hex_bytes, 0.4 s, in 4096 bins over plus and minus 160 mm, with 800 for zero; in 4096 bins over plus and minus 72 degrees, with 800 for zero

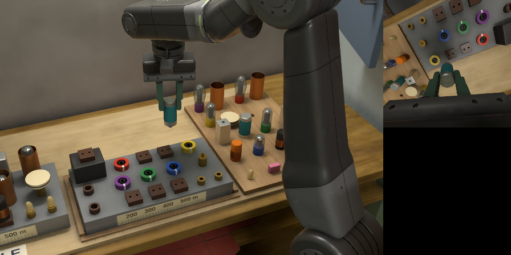R -43 590 900, 0 100 0, -100 0 -9, 29. Base. Camera 1575, 1 59 81, 100 -1 0

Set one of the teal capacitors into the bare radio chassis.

AB6BF57A78047F8571C68800800800
